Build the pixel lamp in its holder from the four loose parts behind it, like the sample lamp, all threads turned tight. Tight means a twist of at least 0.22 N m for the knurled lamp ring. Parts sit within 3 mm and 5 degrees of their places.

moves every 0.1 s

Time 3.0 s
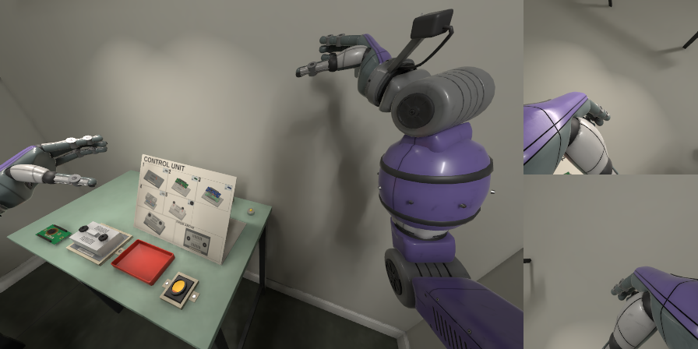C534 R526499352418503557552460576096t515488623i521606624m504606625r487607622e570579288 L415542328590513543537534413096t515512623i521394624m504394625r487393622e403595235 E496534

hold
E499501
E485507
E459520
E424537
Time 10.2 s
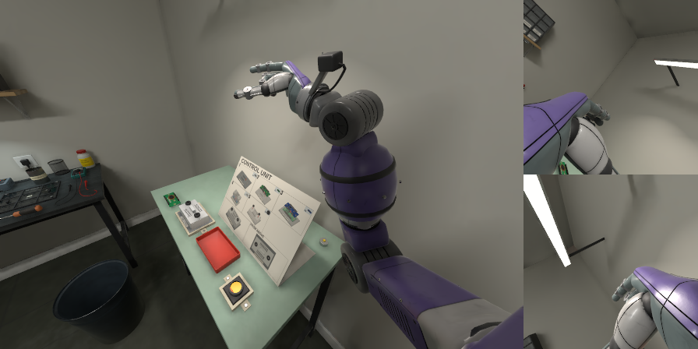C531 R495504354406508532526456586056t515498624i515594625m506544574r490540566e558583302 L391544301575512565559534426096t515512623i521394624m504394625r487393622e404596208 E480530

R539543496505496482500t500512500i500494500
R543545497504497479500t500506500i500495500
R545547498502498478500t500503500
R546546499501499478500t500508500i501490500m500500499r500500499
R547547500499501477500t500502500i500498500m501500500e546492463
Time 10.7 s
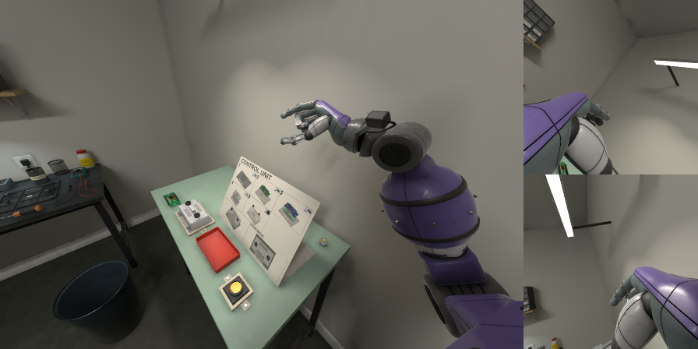C531 R517529352413539529504446584040t515509624i515583625m506544574r490540566e590584284 L391544301575512565559534426096t515512623i521394624m504394625r487393622e404596208 E480530

R547545502498502478500t500507500i500493500m500500499e534493467
R545546502497502479500t500498500i500504500m500500501e525496469
R544548502497503479500i500503500r500500501e520498470
R541551500498503479500e513503470
R536555496498502480500
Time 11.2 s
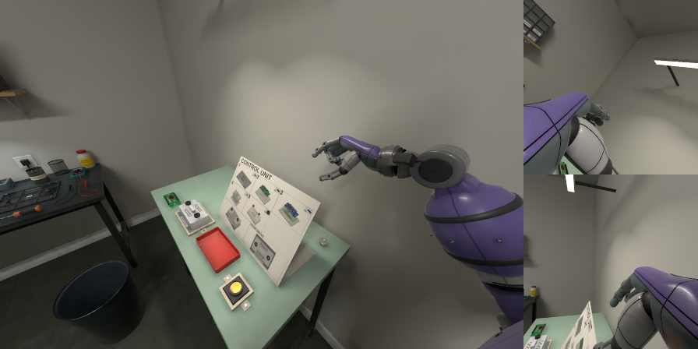C531 R541555353435569531488451586038t515510624i515583625m506544575r490540566e603583267 L391544301575512565559534426096t515512623i521394624m504394625r487393622e404596208 E480530

R529558492499501482500
R521559490500500483500
R515562490501499484500
R510563491500499484500
R507565497497500483500
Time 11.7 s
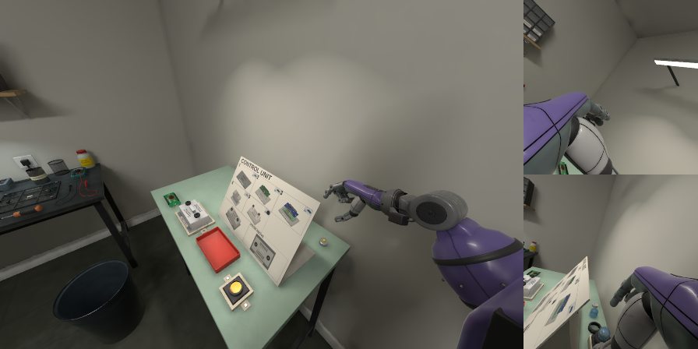C531 R553587348458586531474457586038t515510624i515584625m506544575r490540566e602590250 L391544301575513565559534426096t515512623i521394624m504394625r487393622e404596208 E480530

R506565506494502482500
R505564517490505482500e492505516
R505558527487508483500e487505533
R505549530486510485500e484504539
R505541528487510488500
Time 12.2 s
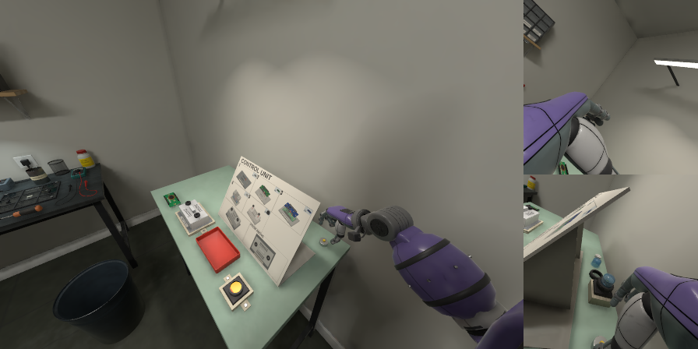C531 R557619357488598515473482595038t515510624i515584625m506544575r490540566e597592259 L391544301575513565559534426096t515512623i521394624m504394625r487393622e404596208 E480530

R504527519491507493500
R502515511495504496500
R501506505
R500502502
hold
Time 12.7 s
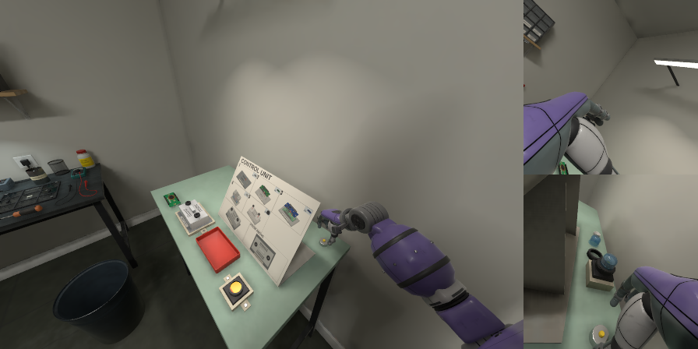C531 R559628362496600507479493597038t515510624i515584625m506544575r490540566e593593267 L391544301575513565559534426096t515512623i521394624m504394625r487393622e404596208 E480530

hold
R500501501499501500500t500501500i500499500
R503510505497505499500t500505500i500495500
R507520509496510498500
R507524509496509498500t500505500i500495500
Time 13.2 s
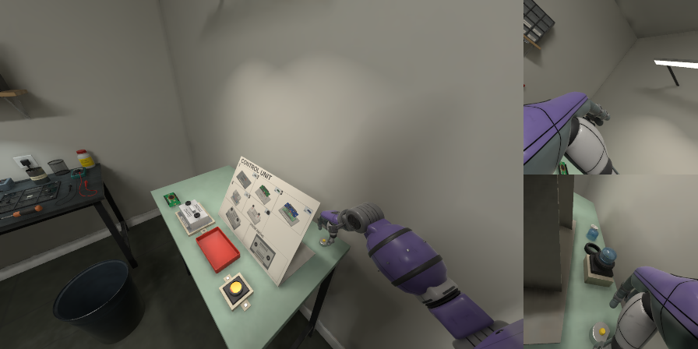C531 R560632364498600503486496599033t515513624i515580625m506544575r490540566e591594269 L391544301575513565559534426096t515512623i521394624m504394625r487393622e404596208 E480530

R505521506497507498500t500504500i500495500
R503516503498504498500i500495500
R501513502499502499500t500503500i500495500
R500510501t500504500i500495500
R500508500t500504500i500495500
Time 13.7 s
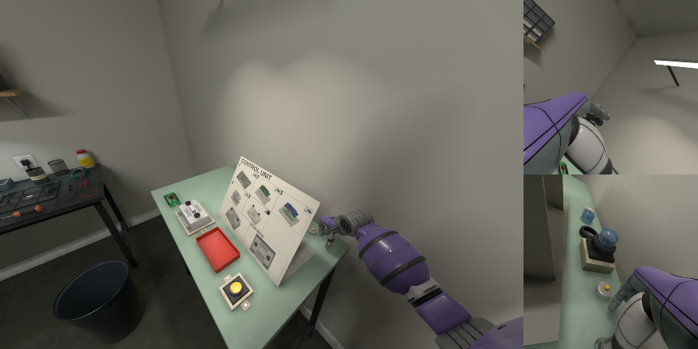C531 R562640365500600500493500600025t515518624i515573625m506544575r490540566e587596270 L391544301575513565559534426096t515512623i521394624m504394625r487393622e404596208 E480530

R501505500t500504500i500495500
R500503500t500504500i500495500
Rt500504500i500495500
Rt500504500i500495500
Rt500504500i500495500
